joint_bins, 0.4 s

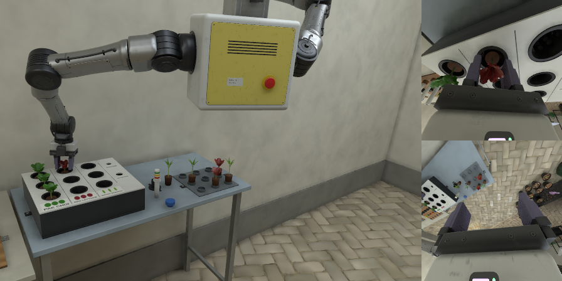R joints 131 38 -112 83 120 -98 41, 544 -248 704, 0 0 -100, 0 -100 0, 94. L joints 52 76 -101 84 81 -45 4, 344 584 124, -4 5 -100, -17 -98 -4, 40. Torso joints 561. Base. Camera -1007 407 706, 90 -29 -33, -29 -96 7

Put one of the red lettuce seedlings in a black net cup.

128 128 128 128 128 128 128 255 128 128 128 127 128 128 128 175 128 128 128 128
